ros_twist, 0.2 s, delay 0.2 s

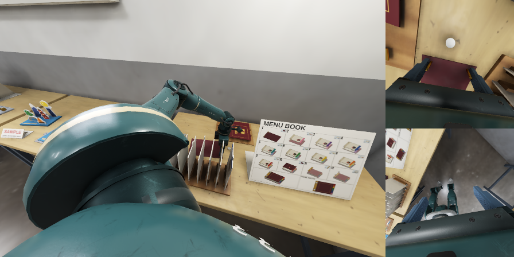R 375 -182 457, 0 0 -100, 0 -100 0, 110. L 482 425 21, 0 0 -100, -63 -77 0, 95. Base. Head 59 40. Camera 73 73 601, 40 65 -64, 86 -52 0

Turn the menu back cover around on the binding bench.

right_twist: {linear: {x: 0.000, y: 0.000, z: 0.000}, angular: {x: 0.00, y: 0.00, z: 0.00}}
right_gripper: {position: 0.110}
left_twist: {linear: {x: 0.000, y: 0.000, z: 0.000}, angular: {x: 0.00, y: 0.00, z: 0.00}}
left_gripper: {position: 0.110}
cmd_vel: {linear: {x: 0.000, y: 0.000}, angular: {z: 0.00}}
head: {pan: 0.00, tilt: 0.00}
